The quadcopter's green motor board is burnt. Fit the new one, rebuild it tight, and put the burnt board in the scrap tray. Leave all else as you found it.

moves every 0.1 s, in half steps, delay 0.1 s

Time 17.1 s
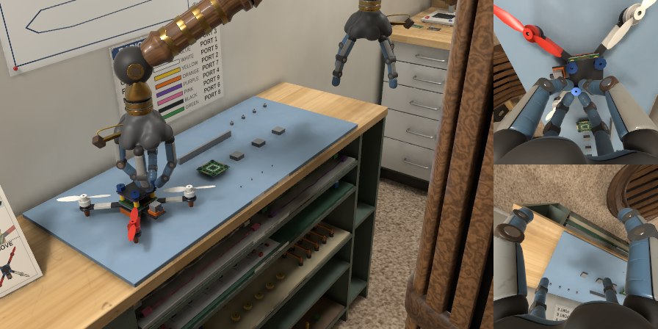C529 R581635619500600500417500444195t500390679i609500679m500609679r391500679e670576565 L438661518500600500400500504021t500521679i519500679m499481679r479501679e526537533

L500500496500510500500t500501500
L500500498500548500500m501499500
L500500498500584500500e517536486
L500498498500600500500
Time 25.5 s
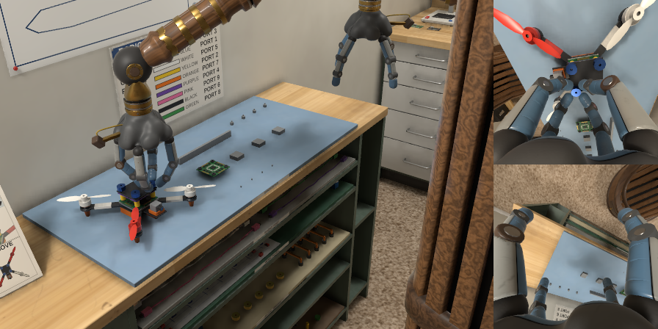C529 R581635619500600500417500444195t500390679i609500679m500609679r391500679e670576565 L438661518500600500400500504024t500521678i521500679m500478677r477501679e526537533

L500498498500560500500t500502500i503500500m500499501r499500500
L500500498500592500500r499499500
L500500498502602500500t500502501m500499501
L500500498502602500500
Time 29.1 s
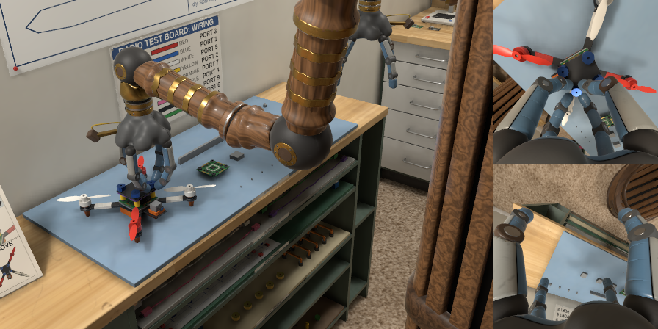C529 R581635619500600500417500444195t500390679i609500679m500609679r391500679e670576565 L438661518500600500408500538020t500520679i520500679m500480679r479500679e521606456

L500498498t500497500i495500500m500505500
Lt500500499i495500500m500500499
Lt500496498i496500498m500505497r505500498
Lt500492496i493500495m499510494r510500495
L500500498
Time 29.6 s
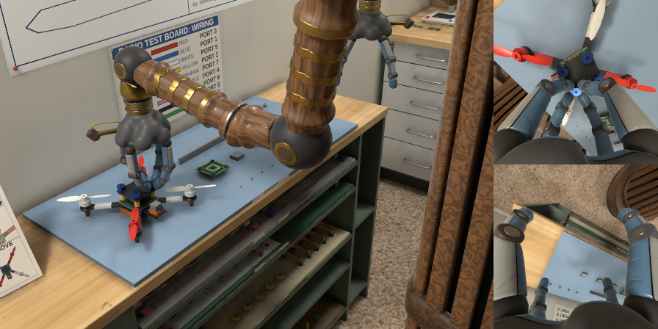C529 R581635619500600500417500444195t500390679i609500679m500609679r391500679e670576565 L438661518500600500408500539017t500518679i517500680m500482679r480500679e521606457

L500500498502478500500i493500495
L502500496500438500500e508496517
L502500496500410500500i492500495m499510495r509501495
L502500498500402498500t500492496i491500496m499511495r511501495
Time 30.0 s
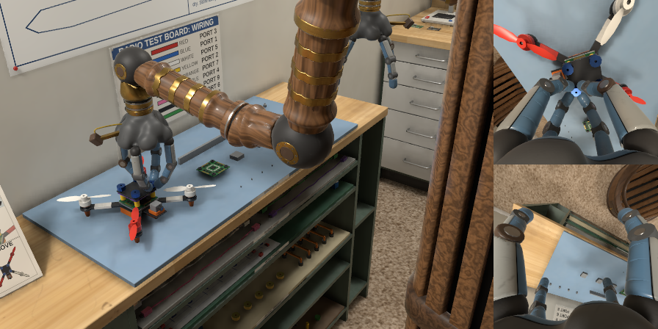C529 R581635619500600500417500444195t500390679i609500679m500609679r391500679e670576565 L438661518500600500400500509016t500518679i517500678m501482679r481500679e522606457

L502500498500402498500t500491495i490500495m499512494r512501494e512494525
L504500498500400500500
L504500498498398500500
L504500498500396498500m498511494e519488538
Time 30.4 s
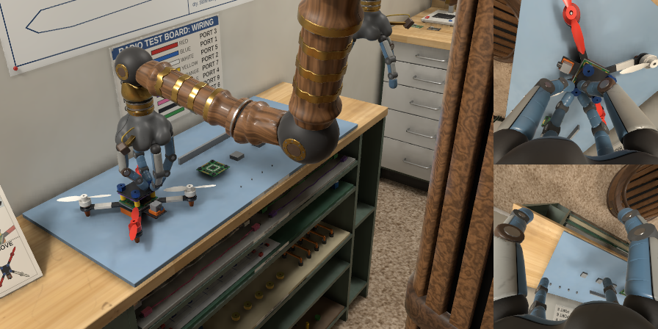C529 R581635619500600500417500444195t500390679i609500679m500609679r391500679e670576565 L438661518500600501422500438015t500518679i516500678m501483679r481500679e525605460

L502500500500396498500
L504498500498396500500
L502498500498394500500e523478552
L500500500500392500500
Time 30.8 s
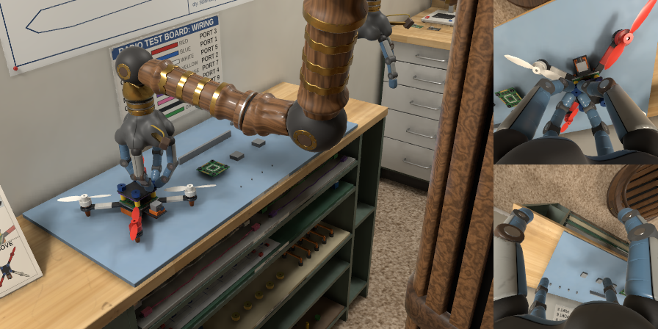C529 R581635619500600500417500444195t500390679i609500679m500609679r391500679e670576565 L439661518500600500490500401015t500517679i516500678m500483679r481500679e529603467

L500500502500392498500e528468569
L500498502500392498500
L500498502498392500500e523458576
L498500502498392500500
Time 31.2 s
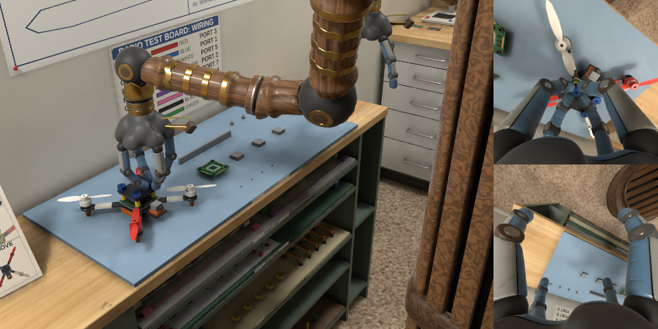C529 R581635619500600500417500444195t500390679i609500679m500609679r391500679e670576565 L439661519500600501566500425015t500517679i516500678m500483679r481500679e535597480

L498500502500392500500
L498498500500392500500e511444575
L496498500498392500500
L496500500498390500500
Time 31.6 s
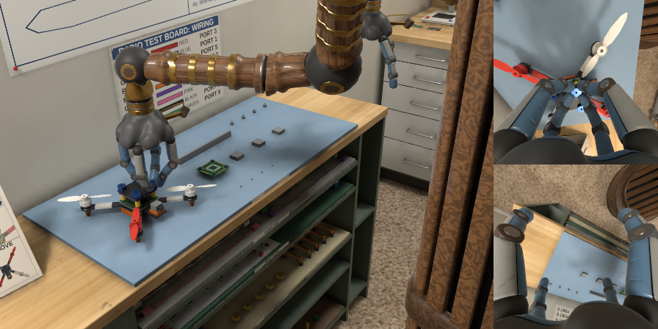C529 R581635619500600500417500444195t500390679i609500679m500609679r391500679e670576565 L438661519501600500600499508015t500517679i516500678m499483679r481500679e540583500

L496498500500390500500
L496498498500392500500i492501495m501512494r512499494
L496498498498392500500e488438559
L496498498498392500500
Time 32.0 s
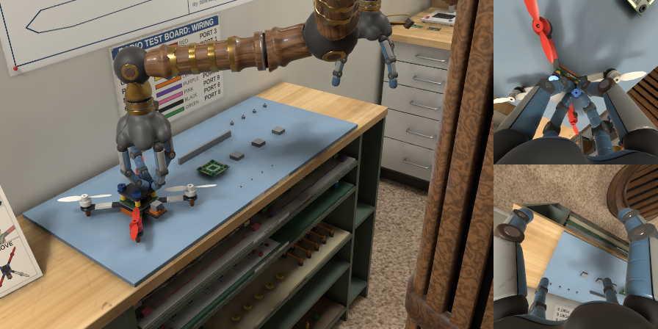C529 R581635619500600500417500444195t500390679i609500679m500609679r391500679e670576565 L438661519501600500569499572015t500517679i516500678m500482679r481500679e540574509

L496498498500392502500
L496498496500392502500
L496498496500392500500
L496498496498392500500t499492496m498512494r512501494
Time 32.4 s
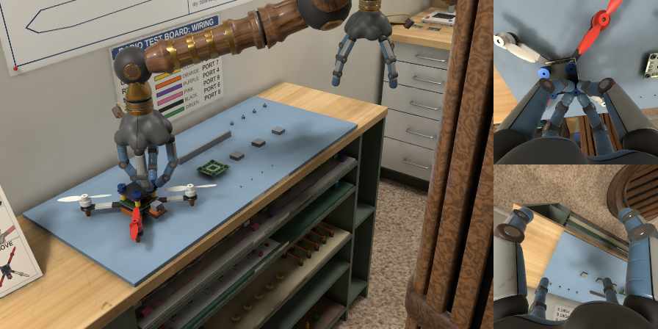C529 R581635619500600500417500444195t500390679i609500679m500609679r391500679e670576565 L438661519501600501494499600015t500517679i517500678m501482679r481499678e538561520

L496498496498394500500e471440535
L496498496500398500500
L499498494500398500500
L499498494498396500500
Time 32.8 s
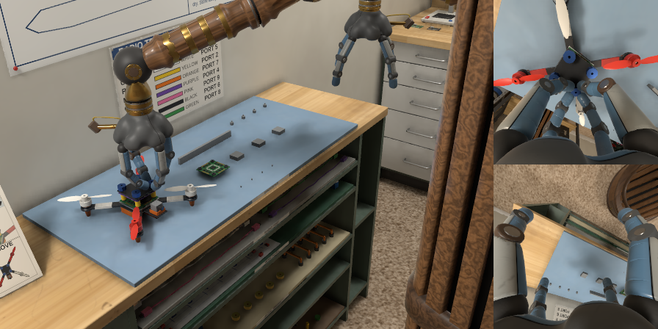C529 R581635619500600500417500444195t500390679i609500679m500609679r391500679e670576565 L438661518501600501424500566015t500517679i517500678m501482679r481499678e532549527

L498500496498396500500r511501494
L498498496498422500500t500496498i496500498m499505497r506500497
L498496496500462500500t500501500i501500500m501500500r500499500
L498498496500488500500i501500500m500499500r499500500
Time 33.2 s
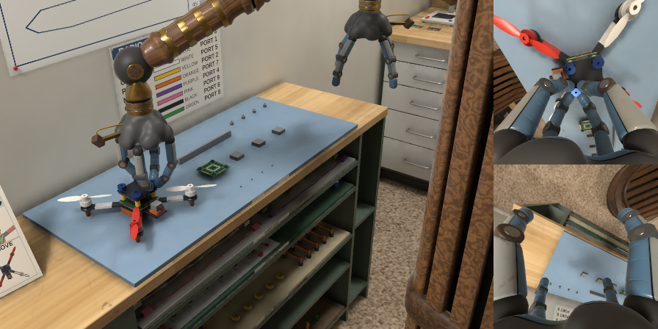C529 R581635619500600500417500444195t500390679i609500679m500609679r391500679e670576565 L438661518501600501400501507016t500518679i517500678m501482679r481499679e527539532

Lt500502500i502500500m500499500r499500500
Lt500502500i502500500m500498500r498500500
Lt500503500i504500500m500497500r497500500
Lt500503500i503500500m500496499r496501499
Lt500503500
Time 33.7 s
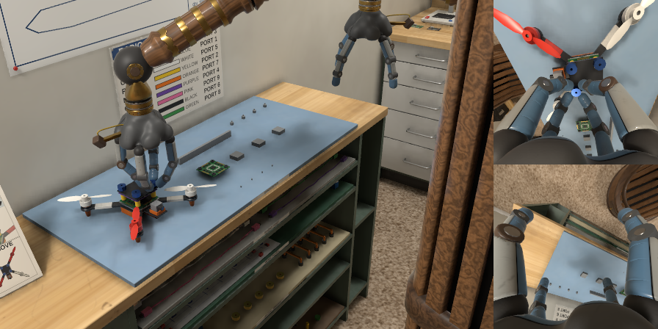C529 R581635619500600500417500444195t500390679i609500679m500609679r391500679e670576565 L438661518501600501400501504022t500521679i520500678m501479679r478499679e527539532

L500498498500512500500i502500501m499498500r500501500
L500498498500552500500
L500500498500588500500e521536486
L500500496500602500500i501500500
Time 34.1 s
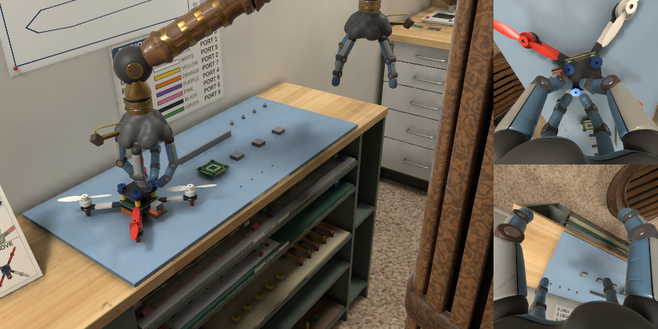C529 R581635619500600500417500444195t500390679i609500679m500609679r391500679e670576565 L438661518501600500405501530028t500523679i522500679m500476679r476500679e530543530

L500500498502604500500
L500500498502604500500i501500500
L500500498502602500500
L500500498502604500500
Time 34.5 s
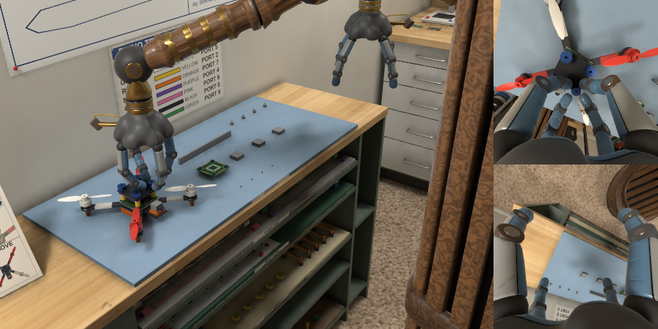C529 R581635619500600500417500444195t500390679i609500679m500609679r391500679e670576565 L438661518500600500446500584028t500524679i523500679m500476679r477500679e534552526

L500500496502606500500
L500500496502608500500
L498502498502608500500e508554459
L498502498502608500500
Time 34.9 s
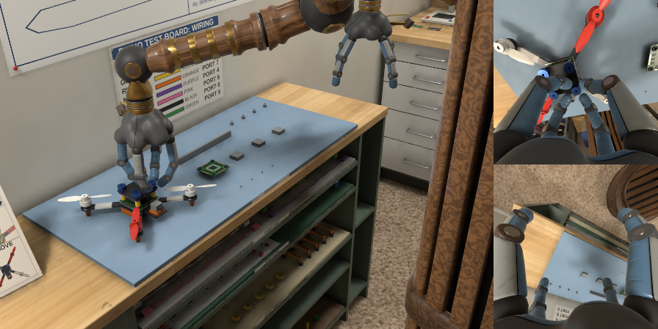C529 R581635619500600500417500444195t500390679i609500679m500609679r391500679e670576565 L438661518500600500534500594028t500524679i524500679m500476679r477500679e540567515

L500500498502608498500
L500500496500608498500
L500500496502608500500
L500502498502608500500e493552443
